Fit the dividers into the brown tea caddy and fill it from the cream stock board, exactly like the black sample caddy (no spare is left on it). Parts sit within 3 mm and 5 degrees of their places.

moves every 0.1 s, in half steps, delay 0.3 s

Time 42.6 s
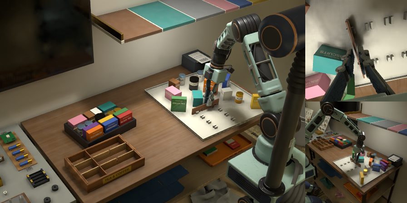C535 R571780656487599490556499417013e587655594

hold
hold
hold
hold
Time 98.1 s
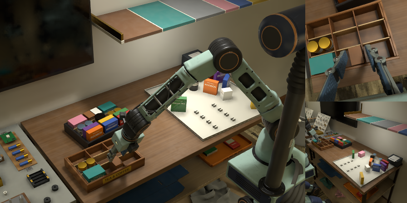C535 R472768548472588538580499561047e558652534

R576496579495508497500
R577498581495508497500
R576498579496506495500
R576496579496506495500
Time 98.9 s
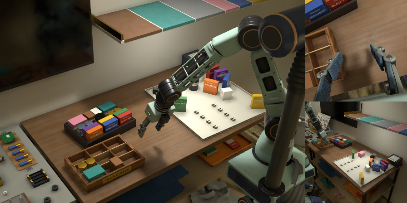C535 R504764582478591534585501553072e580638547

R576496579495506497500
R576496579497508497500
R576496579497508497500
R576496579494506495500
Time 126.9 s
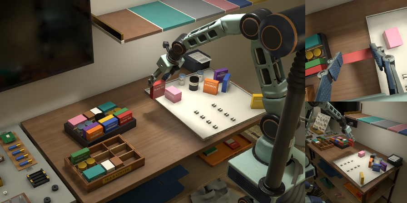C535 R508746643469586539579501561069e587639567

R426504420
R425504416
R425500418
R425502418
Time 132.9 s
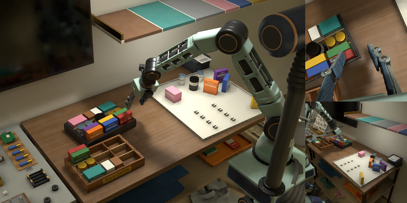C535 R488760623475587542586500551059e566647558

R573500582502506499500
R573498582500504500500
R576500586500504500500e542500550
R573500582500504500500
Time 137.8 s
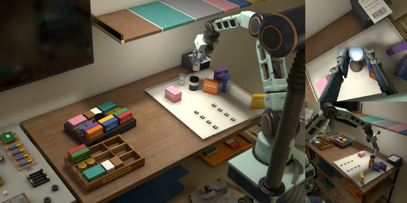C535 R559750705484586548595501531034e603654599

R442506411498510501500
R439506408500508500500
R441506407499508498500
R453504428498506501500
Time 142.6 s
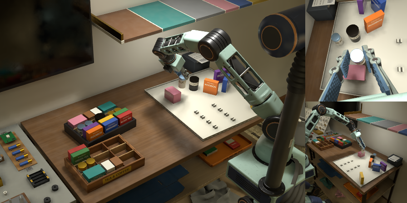C535 R541754675539577551579500439033e557661573

R511500397498496499500
R511500397498496499500
R509500397500494500500
R500500396500494500500
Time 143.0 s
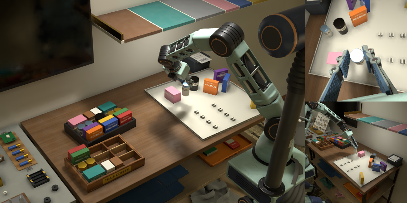C535 R543752652536576553582501443033e564649558

R487498395498494499500
R472498400498494499500
R457498406499494498500
R441500415499494498500
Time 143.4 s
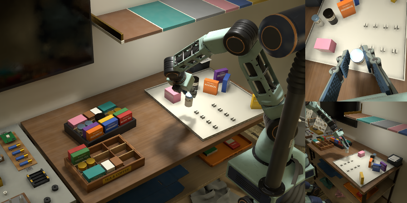C535 R545751630533576556585501448033e572642546

R427500424498494501500
R418498435498494501500
R412498443500492500500
R407500447500492500500
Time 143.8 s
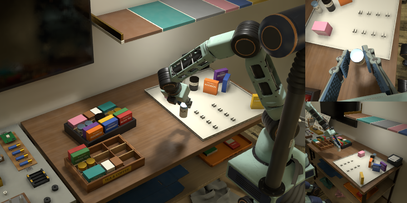C535 R536751609531576557588500453033e574640538

R408500450500494500500
R410504450500494500500
R410510445501494502500
R415516446501496502500
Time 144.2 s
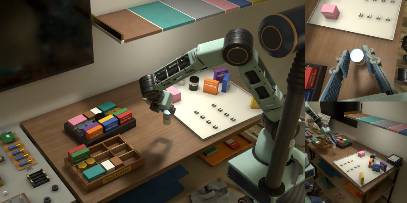C535 R517750596528576558590500457033e566645534

R416518444
R413520441500496500500
R418522441
R423524444
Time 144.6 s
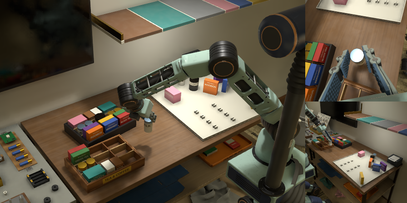C535 R498752584526576559592500460033e555655530

R428524447
R441520457
R459516468
R478508484
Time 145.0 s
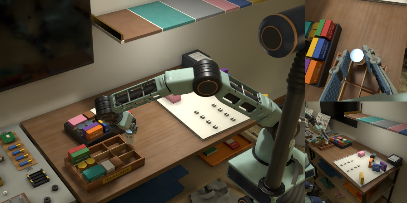C535 R479757571526576559592499461033e542670525

hold
hold
hold
R499508504
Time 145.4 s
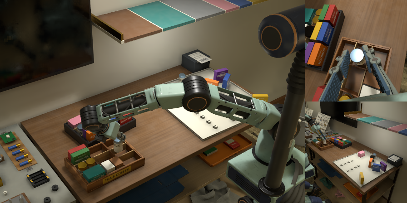C535 R470761564526576560592500461033e536682523

R498516507
R499520504
R500520500
R500530500
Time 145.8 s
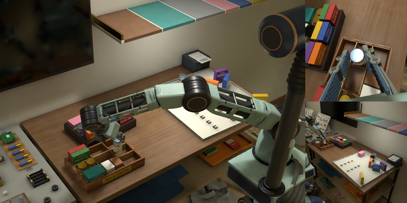C535 R470761564525576560592500461033e536682523

R500538500
R500536500
R500528500
R500516500
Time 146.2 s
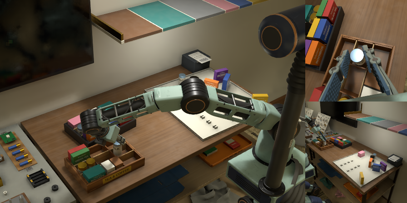C535 R469766565525576560592500461033e535684523

hold
hold
R498500501500500500513
hold
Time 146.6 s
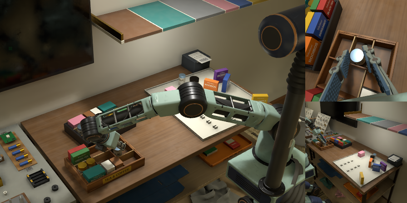C535 R470773565526576560592500461033e534687523

R500500500
hold
R506488507498500501500
R516468520
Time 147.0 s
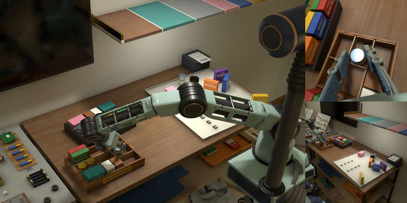C535 R469773565526576560592500461044e534687523

R534460542495500504500
R553470564491500505500
R567480578490500503500
R570490581490500503500
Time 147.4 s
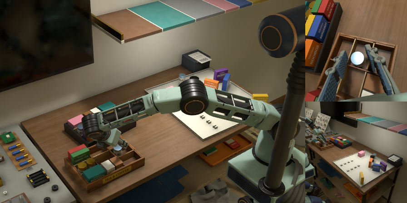C535 R471769567525577559592500461046e535683524

R570494581490500503500
R570494581489500505500
R573494584489500505500
R570494581490500503500
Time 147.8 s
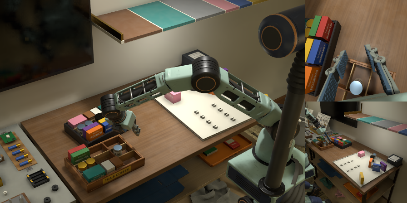C535 R484765582522581554592500462046e545665531

R571496583490500503500
R571496583490500503500
R573494582490502503500
R570494581489502503500e543476554
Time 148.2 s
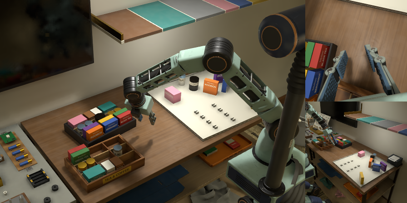C535 R500764600519586548592501462046e555654541

R571494583489500505500e543478554
R573496584491500505500e540482549
R573494582490500503500
R571496583490500503500
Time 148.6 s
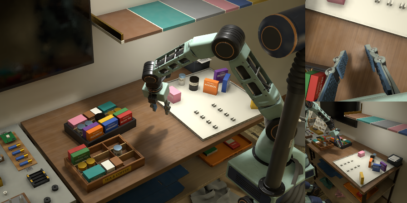C535 R515763618517590540592500461046e564648552

R571494583491500505500
R571494583491500505500
R571494583490500503500
R570496579490498503500
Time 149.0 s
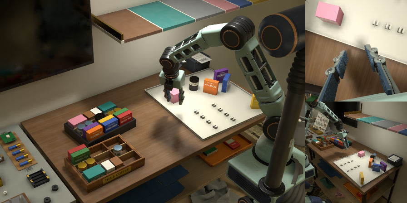C535 R531762636514593533592500462046e572645563

R570496581491498505500
R570494581491500505500
R575496582492500502500
R576498579492500502500
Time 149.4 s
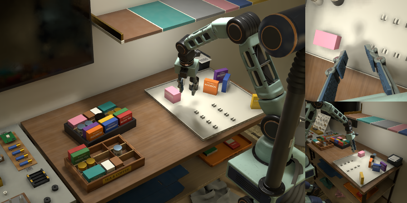C535 R547761655511596526592500462046e579646574

R577498575495500504500
R578498573497500503500
R582500571498500501500
R584502571
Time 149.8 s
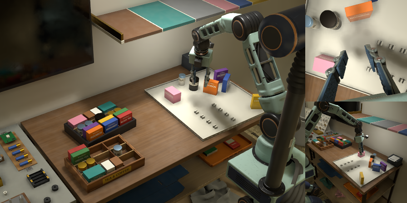C535 R563760672508598519593500462046e586650587

R586502570500500500500
R580502566
R571504556
R554502542
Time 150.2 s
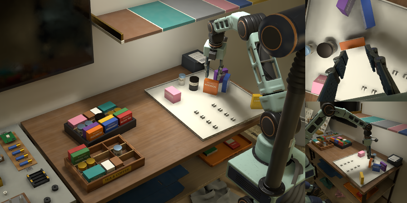C535 R581760688506599516592500462046e593656598

R535500527
R514500511
hold
hold
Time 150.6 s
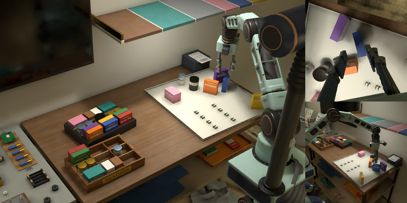C535 R596760701506599516593501462046e600663607

hold
R504518501499500498500
R507534502
R507544502
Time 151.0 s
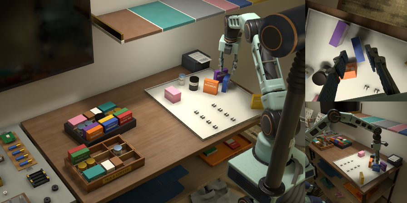C535 R598760702506599516592501462046e601663608

R505540503
R503534503
R501526502
R500514500
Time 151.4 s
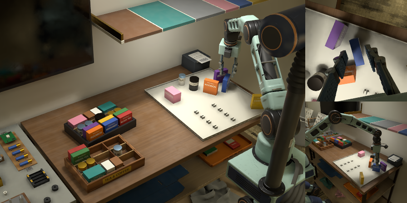C535 R599766702507599516592500462046e601666610

hold
hold
R500500500500500500473
hold
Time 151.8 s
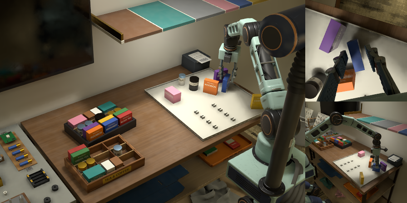C535 R600772703507599516592500462046e601668611

hold
hold
hold
hold
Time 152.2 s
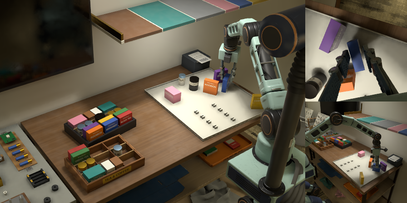C535 R600772703507599516592500462029e601668611

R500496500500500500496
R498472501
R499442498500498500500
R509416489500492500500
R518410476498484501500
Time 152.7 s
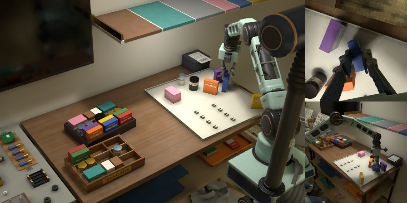C535 R600771703507599516592500462022e601668611

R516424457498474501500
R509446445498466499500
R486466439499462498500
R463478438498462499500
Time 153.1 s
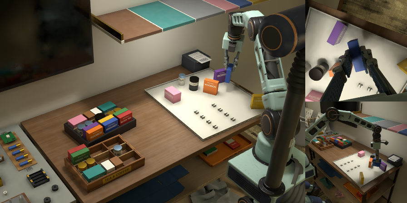C535 R602754699505598517596500470023e603660605

R446490437498462499500
R435496438498462501500
R427500438498462501500
R424502441498462501500
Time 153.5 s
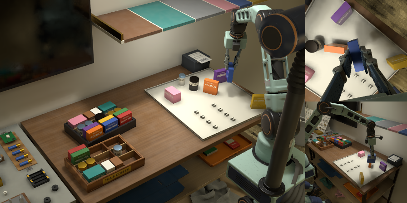C535 R597747686501598517600499499022e607648593

R422504442498462501500
R424504443498462501500
R429504446498462501500
R429504446500462500500
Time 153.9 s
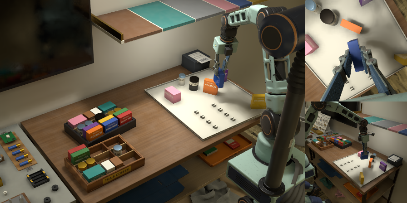C535 R581747672496599516596499528022e605643584

R430504448500462500500e500494485
R430504448498462501500
R433504449498462501500
R433504449498462501500
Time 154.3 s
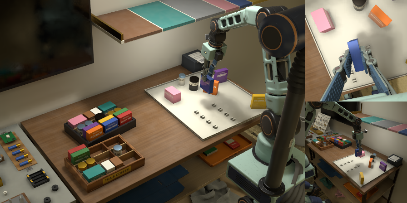C535 R565748660492599515584499554022e604640579

R435504451500462500500
R433504451498462501500
R435504451498464501500
R435506451500464500500
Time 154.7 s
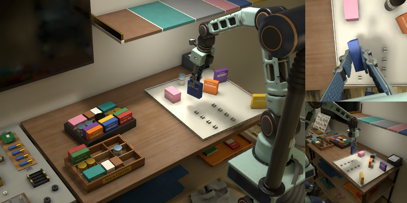C535 R550749649488599511564499576022e603639577

R435504451501462502500
R433504449499462502500
R435504451498464501500
R433504449500462500500
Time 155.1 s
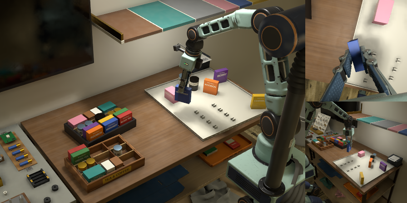C535 R536750638485599507540499592022e599640576

R430504448500460500500
R432504447500462500500
R432504447500462500500
R429504446499462502500
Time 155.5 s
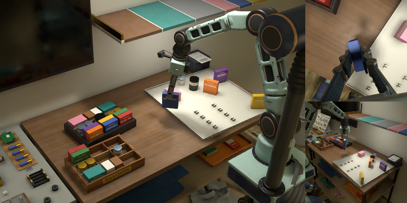C535 R521750627484599502512500599022e595641577

R425504445499462502500
R424504443500462500500
R421504440500464500500
R419506439501464502500
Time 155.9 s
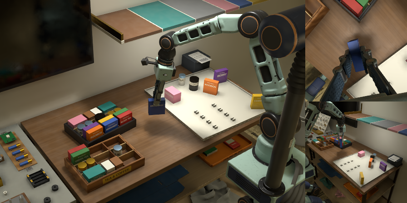C535 R506751615484599497483500598022e589644580

R416508436501466502500
R415508434500472500500
R413510432500478500500
R411514433501484502500
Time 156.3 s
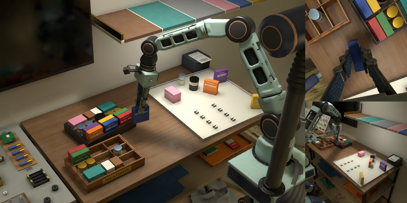C535 R489752602486599493456500590022e578650582

R413514434501490502500
R413514434499492502500
R416516437
R418516437501498502500
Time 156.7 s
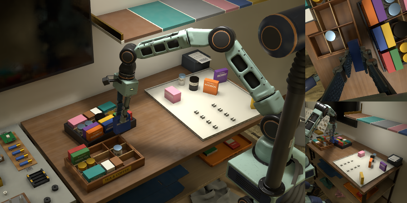C535 R469755587487599490443501582022e563660580

R434514447
R451510463
R474504483
hold
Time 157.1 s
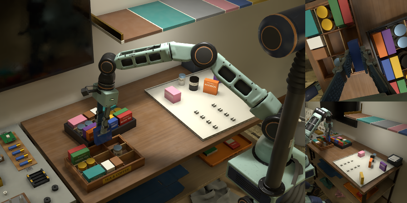C535 R451758573488599490440501580022e548672574

hold
hold
R498508499498498501500
R495516497497498503500
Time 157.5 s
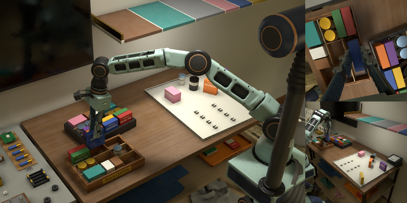C535 R447759570487599490440500580022e542678570

R495522497
R498524499
R500532500
R500540500
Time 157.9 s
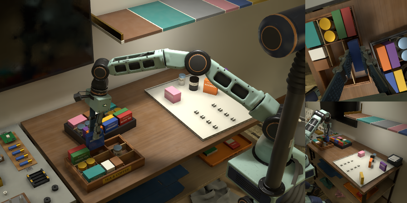C535 R446762570486598488440501580022e542678570

R500538500
R500530500
R500514500
R500504500
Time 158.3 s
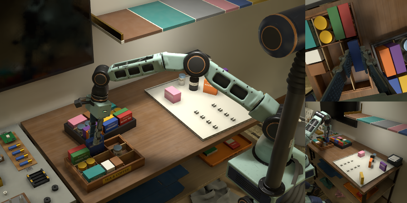C535 R446769569486598488440501580022e541681571

hold
hold
R500502500500500500514
hold
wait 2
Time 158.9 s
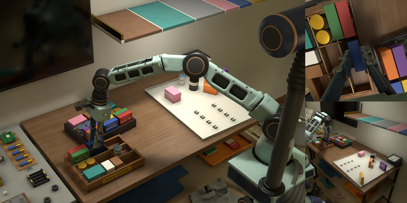C535 R446772569486598489440500580022e541682571

hold
hold
R500484500
R500456500
R510436512500504500500
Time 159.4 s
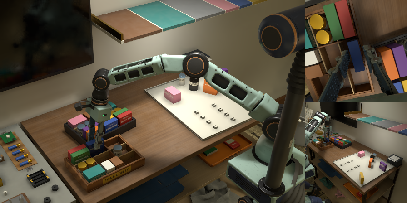C535 R446772569486598489440500580036e541682571

R525430534501510502500
R541446561501520504500
R555472579501528504500e562444538
R562494588502530506500
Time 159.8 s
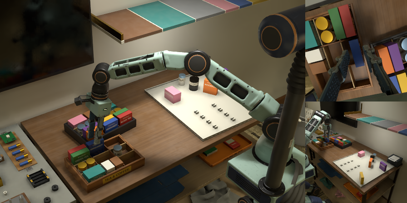C535 R447764570485598489441500580036e543678571

R566500593502532506500
R565500591502534506523
R562502588502534506500
R564502589502534506500
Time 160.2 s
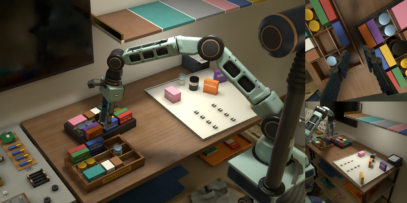C535 R458757586480598493456497590036e556665578

R566500593502536508500
R563500590502536508500
R565502591502536506500
R564502589502536506500
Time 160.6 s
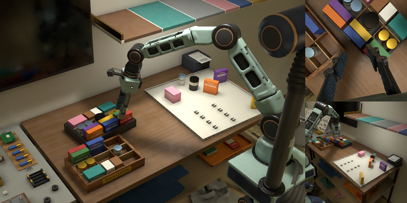C535 R472757606474597501482494598059e568657582

R564502589502536508500
R565500591504538507500
R564502589504536505500
R564502589502536508500
